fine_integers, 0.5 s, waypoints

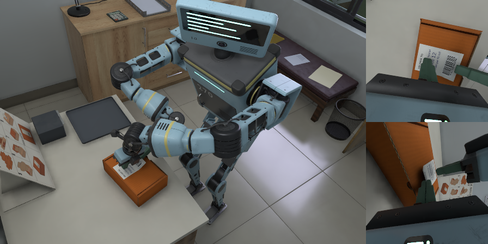R 503 -19 91, 91 0 -42, 42 0 91, 0. L 587 -16 103, 14 -24 -96, -99 -1 -14, 0. Base. Camera 955 610 1081, -52 -48 -71, -73 68 8
50344,-1923,9121,15170,15210,9751,0,58748,-1612,10317,21460,-21576,4084,0,0,0,0

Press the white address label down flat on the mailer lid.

50194,-1894,8775,15169,15241,9742,0,58905,-1664,7953,21480,-21575,4143,5,-5,8,0
